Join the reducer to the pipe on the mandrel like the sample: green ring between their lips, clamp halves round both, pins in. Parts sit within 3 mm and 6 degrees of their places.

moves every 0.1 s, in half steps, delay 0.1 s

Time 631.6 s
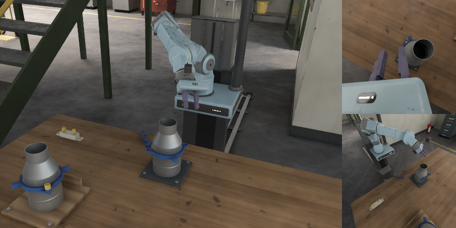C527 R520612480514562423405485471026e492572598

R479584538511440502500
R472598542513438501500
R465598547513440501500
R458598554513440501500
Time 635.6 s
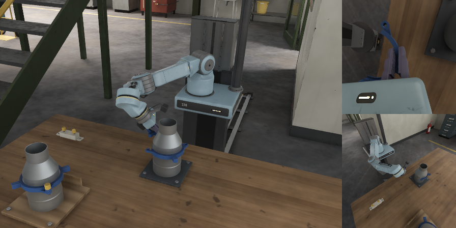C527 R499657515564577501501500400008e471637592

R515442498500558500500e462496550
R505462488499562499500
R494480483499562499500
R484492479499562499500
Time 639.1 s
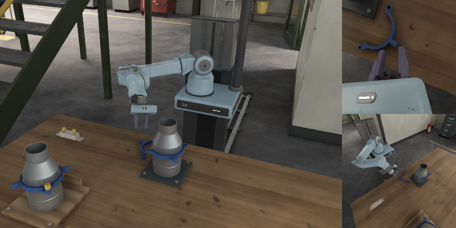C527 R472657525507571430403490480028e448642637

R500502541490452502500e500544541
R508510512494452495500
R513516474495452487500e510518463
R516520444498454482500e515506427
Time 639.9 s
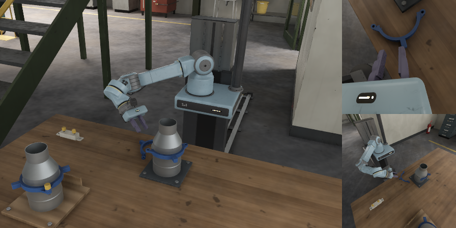C527 R476661520559560446434497425028e452652627

R503502481501492496500
hold
R500500500500500500500
hold
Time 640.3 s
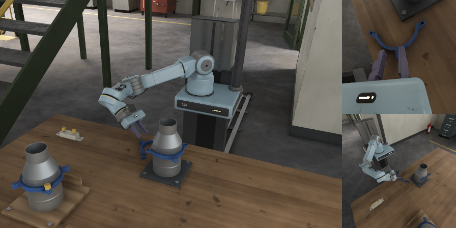C527 R477662515566557451440500420028e456651619

R500502500
R500508500
R499516499
R499528499
R499534499
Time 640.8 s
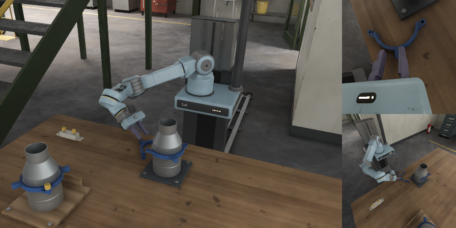C527 R477664515566557451440500420028e456652619

R497530500
R500520500500500500472
R501510501
Re503510503
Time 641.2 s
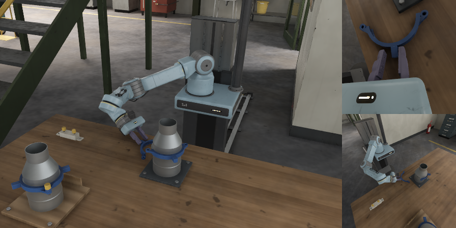C527 R477670515566557451440500420028e457656619

R500500503
hold
hold
hold
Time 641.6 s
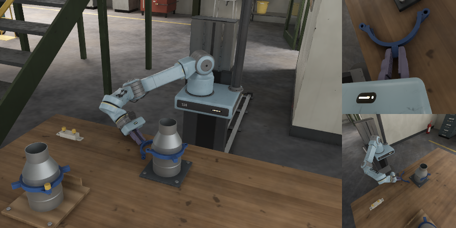C527 R477670515566557451440500420013e457657620

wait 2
R500492500
R500480497500502500500
R504464493500506500500
R508452486500512500500
R515446478500520503500
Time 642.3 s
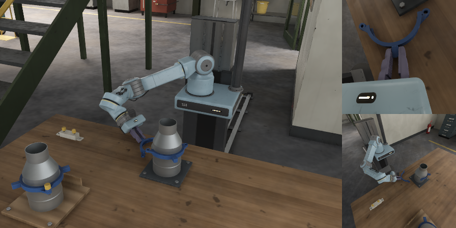C527 R477666514565558450438500421013e456654619

R522448474500528503500e492468503
R526454478500534503500e491472510
R528462485499536501500
R528464490499538499500
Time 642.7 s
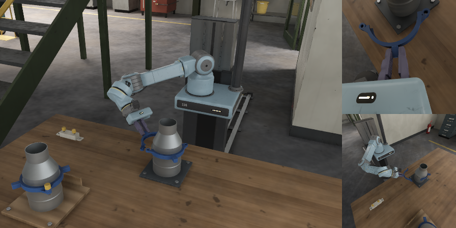C527 R482656509553559439424499435013e454647620

R528470493499536499500
R526474486499530499500
R526480478497524497500e502472489
R524490465499514499500e513488468
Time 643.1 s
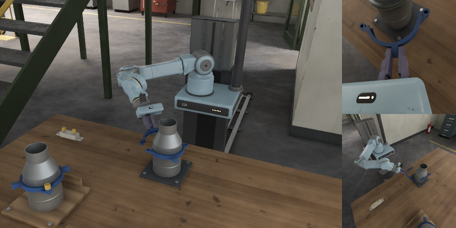C527 R487649507535558427410499456013e452638623

R521496459500506500500
R516498465
R509500478500502500500
R504500490
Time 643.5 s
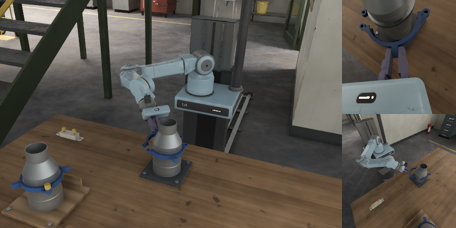C527 R492648499530558424407500463013e455635616

R501500496
hold
hold
R503500497499498499500
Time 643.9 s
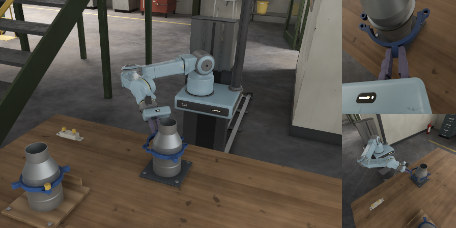C527 R492648498530558424407500463013e456635614

R505500491500496497500
R506500484
R508500480
R509500481
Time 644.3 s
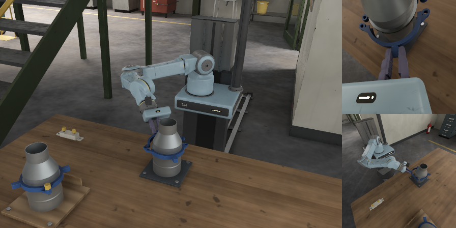C527 R493648496532557425408501462013e457635612

R508500480
R508498480
R509500481
R507500487
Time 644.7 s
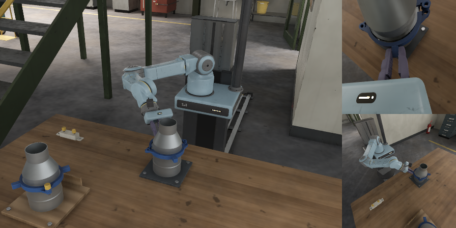C527 R495648492532557425408501462013e459635608

R504500490
hold
hold
R501500496499500499513
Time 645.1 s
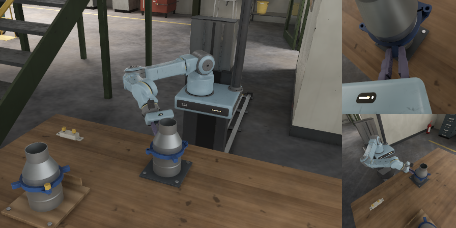C527 R496648490532558425408501461013e460634607

hold
hold
hold
R500500500
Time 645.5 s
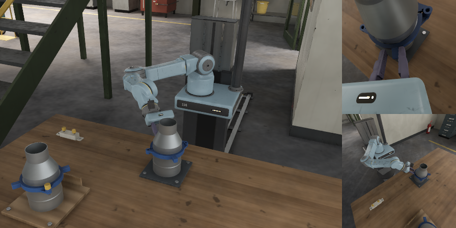C527 R496648489532557424408501461026e461635606

R500500500
R497498503
R495492509
R489486515e492496512
R483480525e485494525
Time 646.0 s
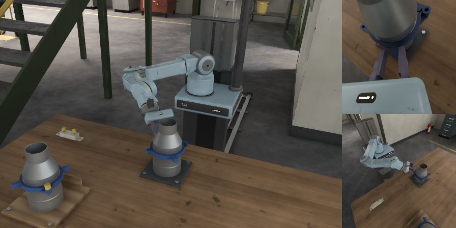C527 R495646491532557424408501461026e460634607

R475476534500500500504e477492534
R459476541500502500500e478494539
R442484539500504500500
R421492539497506500500
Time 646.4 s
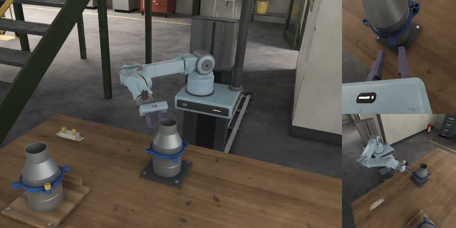C527 R488642498531557424407501462030e456633613

R410498536497506500500e478514550
R400500535499506499500e482516543
R397500535499506499500e485518543
R400498535497508500500e487518537
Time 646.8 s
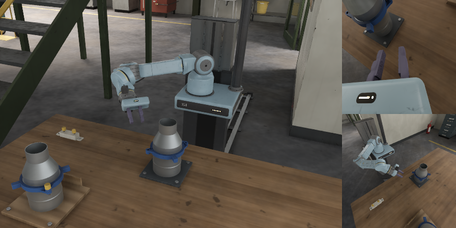C527 R468641506528555422406501467030e452635624

R401500537497508500500
R398500537497508500500
R398502537497508500500
R400504535499508499500e497514521
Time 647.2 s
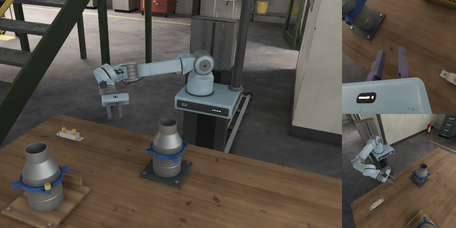C527 R446641514524554419404500472030e449638632

R402510535499508499500
R405522535497508500500
R412532533497506500500
R412546533497506500500
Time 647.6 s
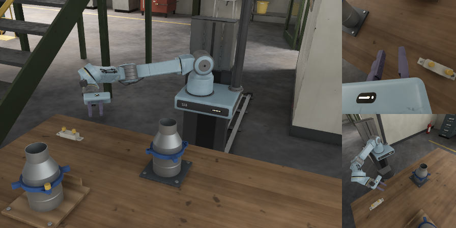C527 R425644521519552417403500477030e448640635

R415554530497506500500
R422554529499506499500
R433546525500506500500
R450534519
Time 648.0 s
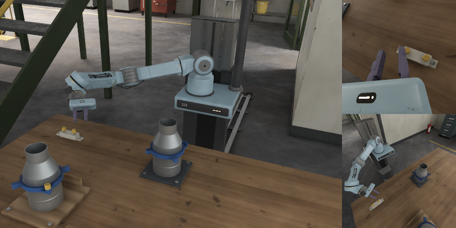C527 R408655528517550415402501481030e449645635

R467522513500504500500
R485510505
hold
hold
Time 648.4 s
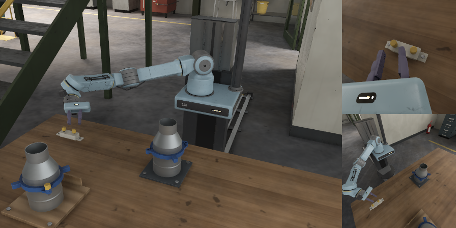C527 R402659530515550415401500483030e449646633

hold
R504502493
R506506484499498501500
R509512476
R509516476
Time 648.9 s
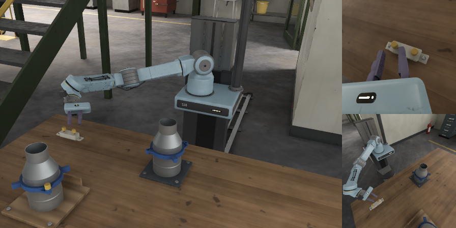C527 R402659529515550415402500483030e450646631

R508518477
R506516481
R504512487
R503506494500500500470
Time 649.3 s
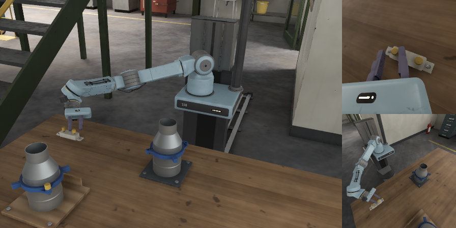C527 R404663524515550415402500482030e452647627

R504502496
hold
hold
R501500501
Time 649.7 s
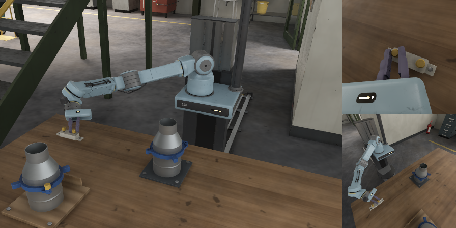C527 R404664523515550415402500482015e452647626

hold
hold
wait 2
R500492500
R500482500
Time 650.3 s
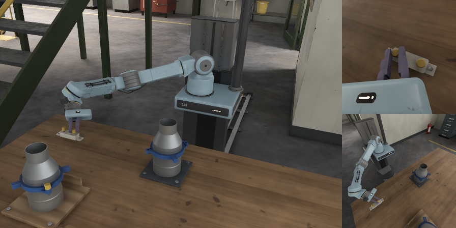C527 R405664523515550415402499482015e452647627

R503466500
R506456497e497484494
R519452488500496500500e501482493
R537456474500494500500
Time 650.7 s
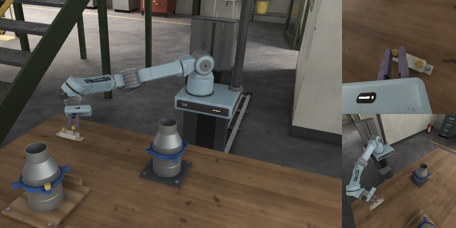C527 R405657523515550415402500482015e451644626

R561464461500492500500
R579472450500488500500
R587478444500486500500
R590478441500486500500
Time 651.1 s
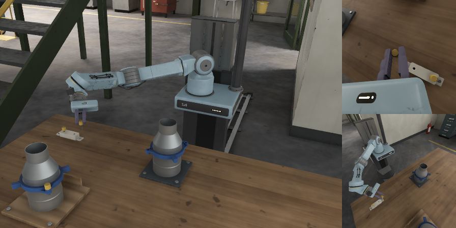C527 R417649515521550416403500476015e452641624

R594478439500486500500
R592478441500486500500e521496457
R592478444499486499500e521494457
R592480444499486499500e522488455
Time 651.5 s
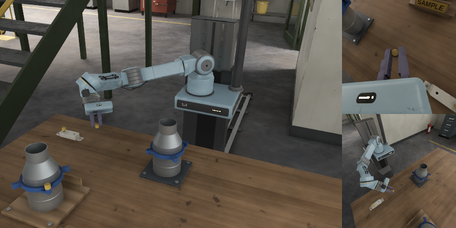C527 R437645502529550419406500466015e455640616

R592478444500486500500e528486449
R594478442500484500500
R592478444500486500500
R592478444500486500500
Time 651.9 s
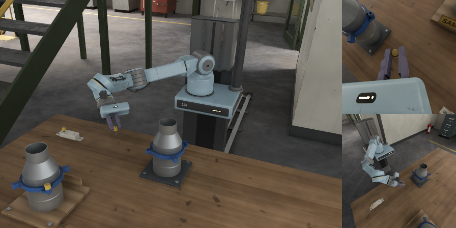C527 R457640490538550422410500456015e461637605

R586480448499488501500
R576484456499488501500
R557486468500490500500
R537490477
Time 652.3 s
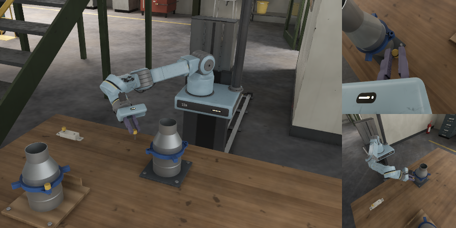C527 R476636479545550426415499448015e470632594

R515496489
hold
hold
hold
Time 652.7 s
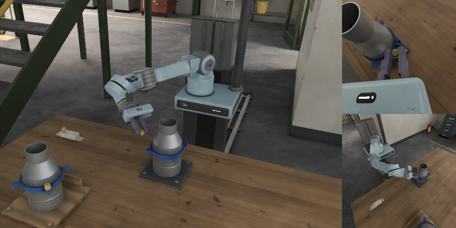C527 R481635476547550427416500446015e473631591

R507502490
R513502477
R521500465
R524500459
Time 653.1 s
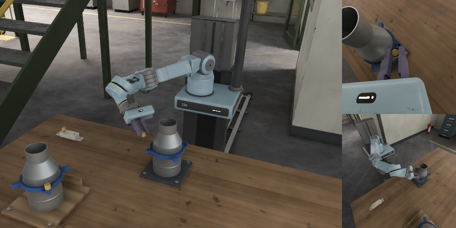C527 R483635473547550427416500446015e475630588

R520504467500500500500
R515510475
R505512488
R501514496
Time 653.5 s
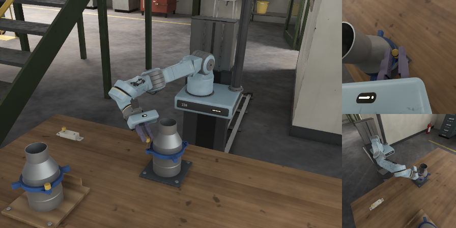C527 R486636466547550427416500445015e484628581

R500516500
R500516500
R499514501
R499508501
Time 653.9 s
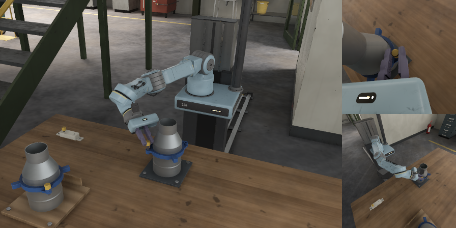C527 R486639466547550427416500445015e484630580

R500504500
hold
hold
hold
R500506500
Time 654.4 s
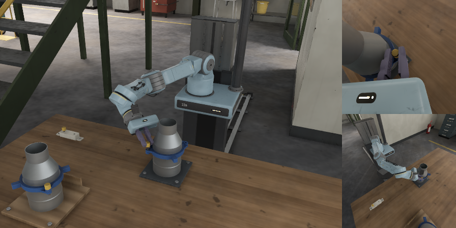C527 R486640466547550427416500445015e484630581

R500514500
R500518500
R500518500
hold
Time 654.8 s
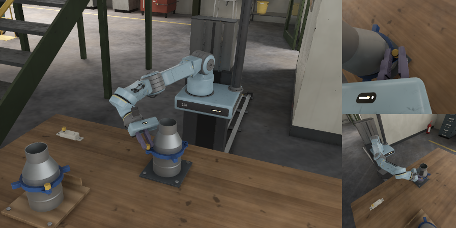C527 R487643466547550427416500445015e483632581

R500504500
hold
hold
R500502500500500500510
R500502500500500500503
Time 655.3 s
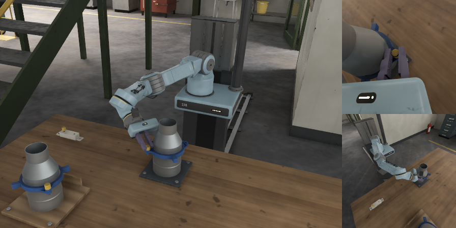C527 R486644466547549427416500445015e483633581

hold
R500498500
R494496503
R492490509
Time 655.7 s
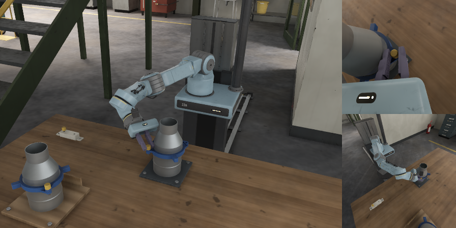C527 R486644466547549427416500445018e483633581

R485484519
R480478528
R472478537500506500512
R462482544500514500500e442512558
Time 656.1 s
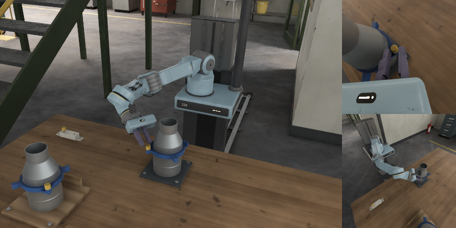C527 R484641470547549427416500446018e479632585

R451494553500522500500
R445502560500530500500
R439506569500534500500
R437508572500534500500e439500596
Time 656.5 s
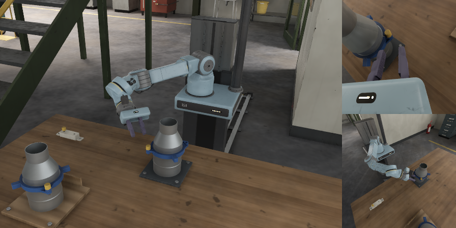C527 R474639481535550420408500460030e465634600

R435510574500536500500e447492593
R434512578500536500500
R434512581500536500500e459484592
R430512579501536499500e467490586
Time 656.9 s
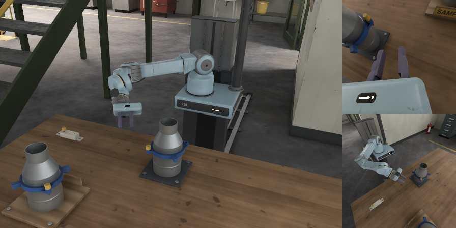C527 R460641497512550414401499485030e453632621

R422514570501536499500e476498573
R415518557500536500500
R407526548500534500500
R398528542500534500500
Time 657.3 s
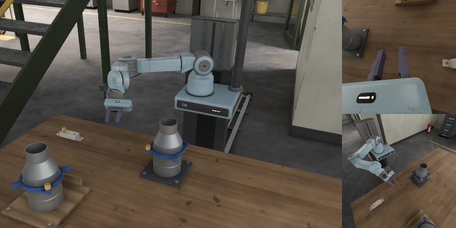C527 R443645512489550414401500512030e447631637

R396530540500536500500
R398530540500536500500e498534517
R403528544500534500500e499544516
R402530548501534499500e499530516
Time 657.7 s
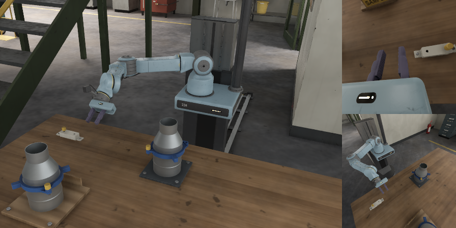C527 R421651521467549419407500537030e446635643

R406528549500532500500e498518511
R413526548501532501500e501518514
R431520540501526501500e500514506
R453514527500518500500e500510503
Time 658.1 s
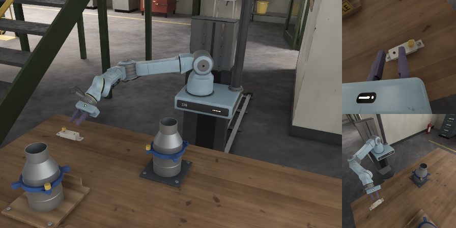C527 R401657531449550430419500559030e446640646

R475510515500510500500e500508500
hold
hold
hold
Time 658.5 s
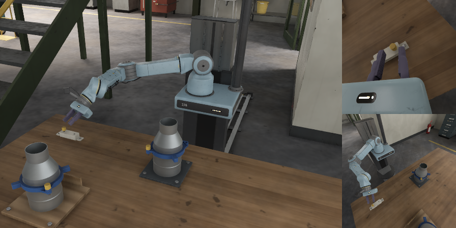C527 R394659535443550435425500566030e446642647

hold
R500504494
R498508490
R495514485
R492516482
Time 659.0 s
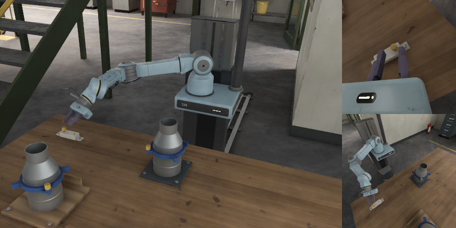C527 R394660534443550435425500566030e446642646

R491516483
R491514486
R494510492
R498508493500498500470
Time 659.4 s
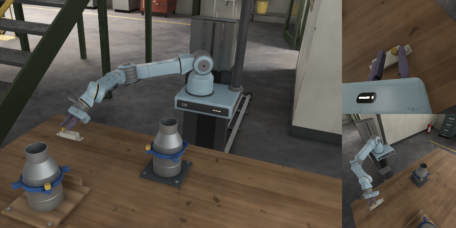C527 R392663530443550435425500566030e447643641

R501504496
R501502499500500500500
R501500499
hold
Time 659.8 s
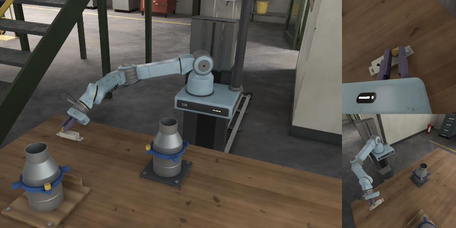C527 R392664529444550434424500565015e447643640

hold
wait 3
R500492500
R500480500
R503464500
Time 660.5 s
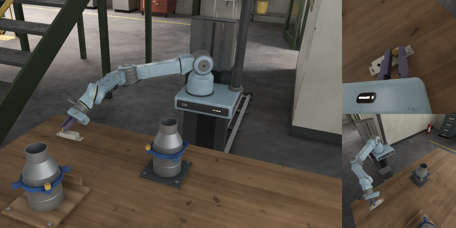C527 R392663529444550434424500565015e447643640

R507456498e499478501
R525454496e499482504
R546458491
R573468488
